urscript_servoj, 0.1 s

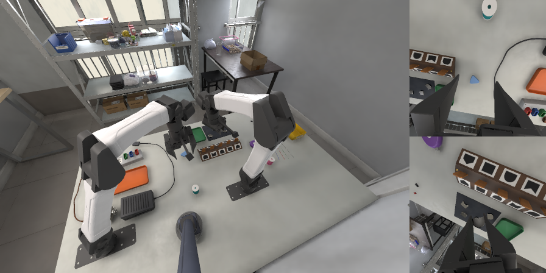R joints 15 0 112 55 108 -18, 345 -290 95, 27 -24 -93, -47 81 -35, 24. L joints 56 35 59 82 90 54, 259 -61 117, 3 -6 -100, 4 100 -6, 75. Camera -88 -28 641, 60 -23 -76, -36 -93 0
servoj([0.2628, 0.0044, 1.9595, 0.9672, 1.8785, -0.3200]) # right
rq_move(172) # right
servoj([0.9765, 0.6121, 1.0355, 1.4284, 1.5626, 0.9415]) # left
rq_move(0) # left

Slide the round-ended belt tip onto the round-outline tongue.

servoj([0.2728, -0.2608, 2.1781, 0.8113, 1.8656, -0.2057]) # right
rq_move(206) # right
